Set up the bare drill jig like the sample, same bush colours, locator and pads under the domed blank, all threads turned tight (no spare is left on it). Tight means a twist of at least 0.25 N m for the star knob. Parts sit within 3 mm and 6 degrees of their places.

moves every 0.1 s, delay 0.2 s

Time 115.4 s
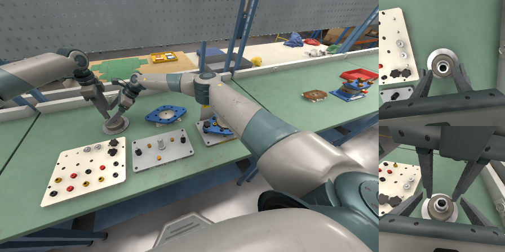C548 R391616373426562474467500594120e517561354 L393611374500600500467500594058e368541292

R501526499 L501526501
R502527499 L500527499
R501522499 L501522499501500500500
R501515498 L501515499
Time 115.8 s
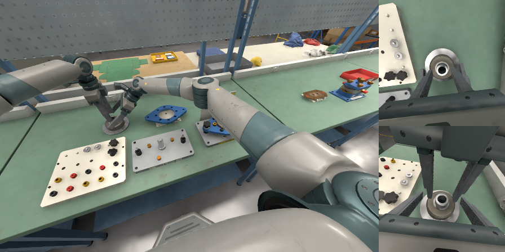C548 R391624374426562474467500594120e515567352 L393619375500600499467501594058e369547293

R501507499
hold
hold
R502498499500500501460 L501499499500500500460
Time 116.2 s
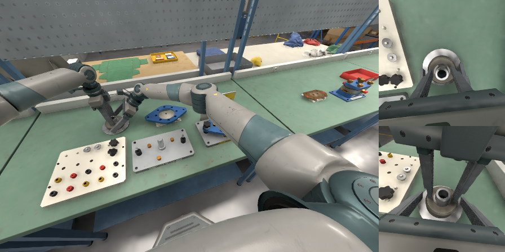C548 R390629374426562474467500594120e515570351 L392624375500600500467500594058e369549292

R502498499500500500460 L501499499500500500460
R502498499500500500460 L501499499500500500460
R502499498500500500490 L501499499500500500490
R502498498500500500490 L501499499500500500490
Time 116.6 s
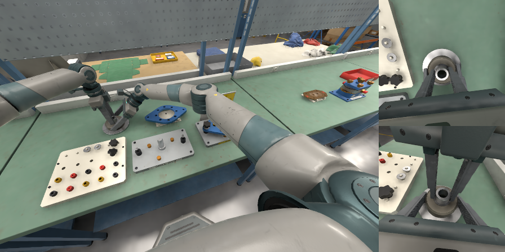C548 R390629374426562474467500594097e515571351 L392624375500600500467500594042e368549292

R502493498500500500490e496502499 L501494499500500500490e504495504
R502485498e497491502 L501485499
R502475498 L502476499
R503466498 L502466499
R508463496 L508464496
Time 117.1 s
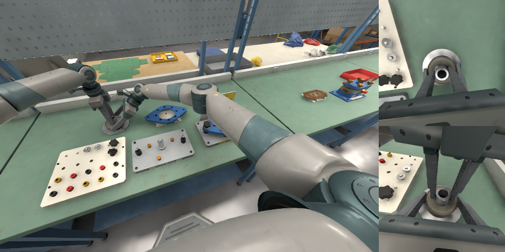C548 R391628373426562474467500594098e516568351 L393623374501600500467501594042e369547292

R515464492 L514465492
R528469486 L527471486
R541475478 L540476479
R552480472 L551481472e501490500
